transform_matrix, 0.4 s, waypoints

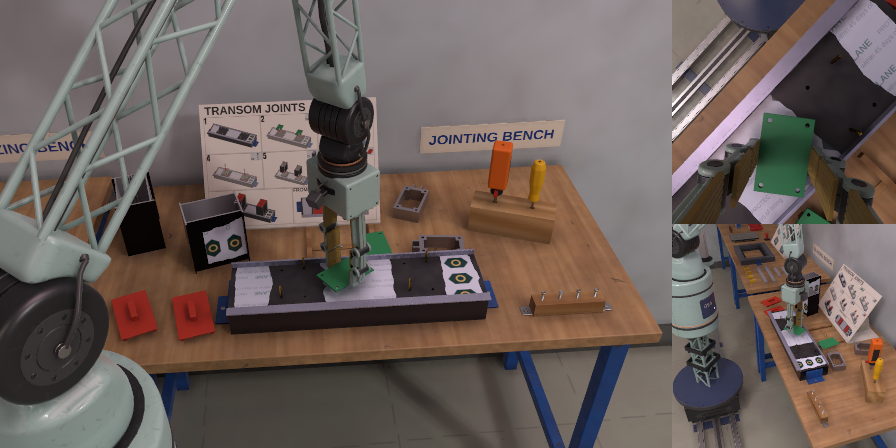R 642 47 108, 0 0 -100, 20 98 0, 63. Base. Camera -130 -600 993, 60 52 -61, 64 -77 -3
matrix: -0.980 0.197 0.003 0.642 0.197 0.980 0.002 0.047 -0.002 0.003 -1.000 0.108; gripper: 0.063
base: 0.000 0.000 0.000

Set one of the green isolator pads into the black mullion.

matrix: -0.940 -0.342 -0.006 0.606 -0.342 0.940 0.001 0.102 0.006 0.003 -1.000 0.143; gripper: 0.057
